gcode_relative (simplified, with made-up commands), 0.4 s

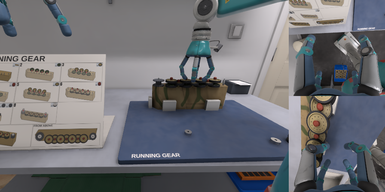R 344 -509 981, 1 1 -100, -35 94 0, 53, tips 0 -33 123, 33 0 123, 0 33 123, -33 0 123. L 415 -52 1112, 0 0 -100, 0 -100 0, 126, tips 0 73 123, 73 0 123, 0 -73 123, -73 0 123. Base. Head -43 21. Camera 145 -64 1078, 68 -64 -36, -68 -73 0

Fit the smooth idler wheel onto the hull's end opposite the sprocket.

T1 G91 G1 X-82.0 Y-21.7 Z-31.6 A-0.4 B-0.1 C18.1 S53.1
T2 G91 G1 X-0.4 Y0.0 Z0.1
